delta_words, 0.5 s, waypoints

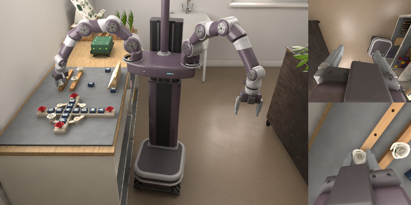R -655 871 1572, -29 91 30, 71 -1 71, 41. L 482 772 1087, 0 100 0, -98 0 18, 94. Base. Camera 932, 0 55 84, 100 0 0

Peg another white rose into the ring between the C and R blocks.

R up 22 close 4 L right 0 tipaway 0
